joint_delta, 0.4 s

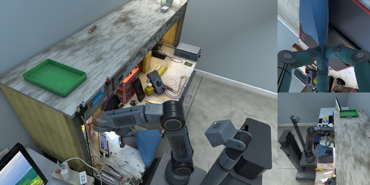R joints -23 12 100 -72 134 -24, 349 25 830, -40 -55 -73, 91 -15 -38, 0, tips 0 -8 144, 7 4 142, -5 0 142. Torso joints 153. Camera 93 568 1689, 30 -67 -68, -89 -45 4

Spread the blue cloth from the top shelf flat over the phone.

R500501500498501500531t500526480i473485475m530485471
